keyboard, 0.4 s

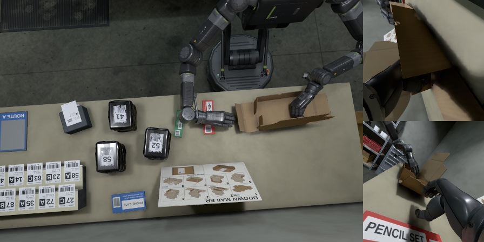R 221 1292 216, 61 79 -4, 79 -61 -5, 50, tips 15 14 124, 21 79 125, 4 80 125, -12 80 122, -28 82 109. L 604 1313 230, 26 62 -74, 95 -4 30, 0, tips 16 -42 123, 20 -55 126, 6 -52 124, -12 -49 120, -27 -51 108. Base. Camera 1339, 0 99 15, 100 0 0

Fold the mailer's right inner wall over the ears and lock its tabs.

R> d52 r5 w7 k1 l9
